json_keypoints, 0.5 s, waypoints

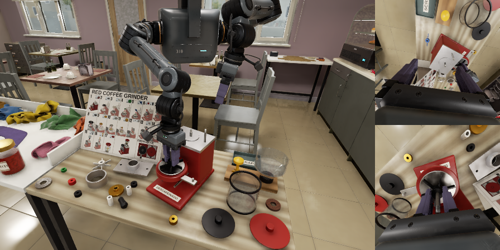R 637 -210 897, 0 0 -100, -81 -58 0, 27. L 556 -5 1098, -10 -18 -98, 87 -50 0, 94. Base. Camera 1210 -287 1344, -86 20 -47, 22 97 1
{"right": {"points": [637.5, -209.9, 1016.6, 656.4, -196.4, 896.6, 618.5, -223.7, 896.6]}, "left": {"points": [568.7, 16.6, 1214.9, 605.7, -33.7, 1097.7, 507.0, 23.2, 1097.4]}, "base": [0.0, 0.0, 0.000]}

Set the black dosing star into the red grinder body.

{"right": {"points": [637.3, -210.2, 1015.8, 660.8, -193.5, 895.8, 614.0, -227.2, 895.8]}, "left": {"points": [569.4, 18.1, 1214.6, 606.1, -33.9, 1098.0, 507.4, 23.1, 1097.2]}, "base": [-0.2, 0.2, 0.000]}
